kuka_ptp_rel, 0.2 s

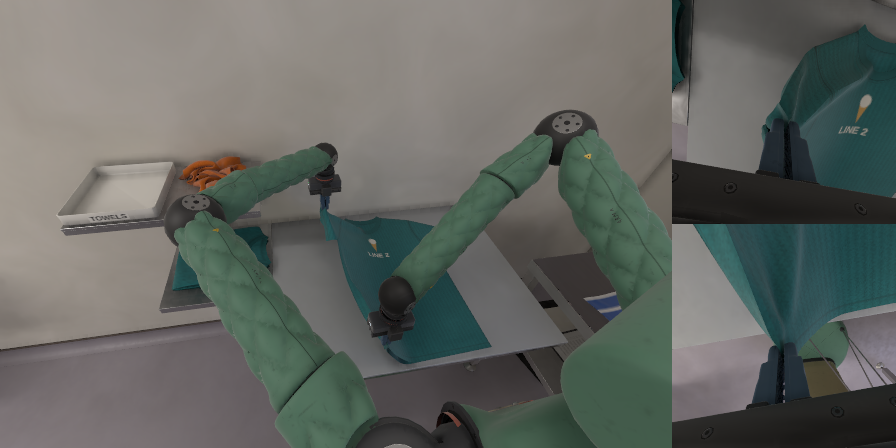R joints 114 3 -120 129 -89 53 114, 422 137 155, 0 0 -100, 11 -99 0, 4. L joints 102 39 -110 82 100 -79 -133, 916 267 242, 0 0 -100, 11 -99 0, 4. Torso joints 735. Base. Camera 22 332 966, 73 -9 -67, -11 -99 2

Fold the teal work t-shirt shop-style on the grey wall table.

R: PTP_REL {A1 2.13, A2 1.95, A3 1.44, A4 1.80, A5 2.37, A6 1.18, A7 -3.00}
R: GRIP(2.7)
L: PTP_REL {A1 1.88, A2 -0.11, A3 0.83, A4 0.86, A5 0.86, A6 -1.82, A7 2.36}
L: GRIP(0.0)
SET_torso({t1 1.1})
